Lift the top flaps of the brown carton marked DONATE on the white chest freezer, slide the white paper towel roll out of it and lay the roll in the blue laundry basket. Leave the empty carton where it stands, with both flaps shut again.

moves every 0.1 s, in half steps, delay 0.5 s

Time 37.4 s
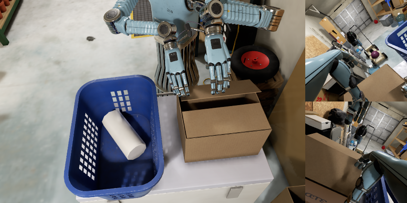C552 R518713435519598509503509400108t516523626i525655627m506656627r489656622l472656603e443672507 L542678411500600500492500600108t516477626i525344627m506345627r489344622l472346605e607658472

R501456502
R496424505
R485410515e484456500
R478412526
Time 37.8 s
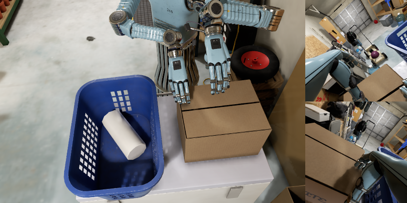C552 R519720433517598510502510401108t516523626i525655627m506654627r489656622l472656603e445675507 L541678411500600500493500600108t516477626i525344627m506345627r489344622l472346605e607658472

R476430527500500500500
R477452521
R487476514
hold
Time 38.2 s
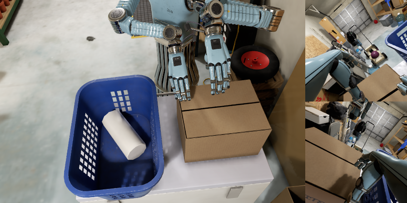C552 R519712433517598510501510401108t516523626i525655627m506655627r489656622l472656603e445670506 L542678410500600500493500600108t516477626i525344627m506345627r489344622l472346605e607658472

hold
hold
hold
hold
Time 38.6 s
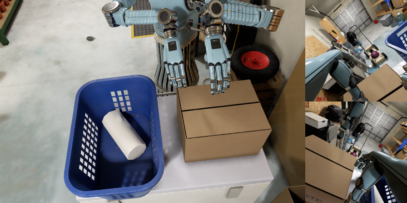C552 R514696439517598510501510400108t516523626i525655627m506655627r489656622l472656603e439662508 L541678411500600500493500600108t516477626i525344627m506345627r489344622l472346605e607658472

R500498500
hold
hold
hold
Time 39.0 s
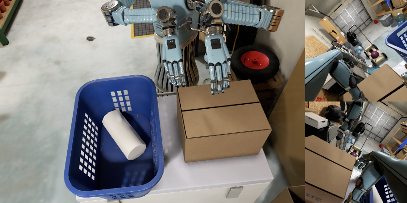C552 R514695439517598510501510401108t516523626i525655627m506655627r489656622l472656603e439662508 L541678411500600500493500600108t516477626i525344627m506345627r489344622l472346605e607658472

hold
hold
hold
hold
hold
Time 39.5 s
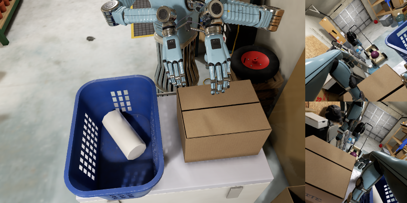C552 R514695439517598510501510401108t516523626i525655627m506655627r489656622l472656603e439661508 L541678411500600500493500600108t516477626i525344627m506345627r489344622l472346605e607658472

hold
hold
hold
hold
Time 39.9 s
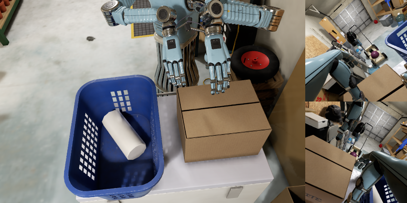C552 R514695439517598510501510401108t516523626i525655627m506655627r489656622l472656603e439661508 L541678411500600500493500600108t516477626i525344627m506345627r489344622l472346605e607658472

done
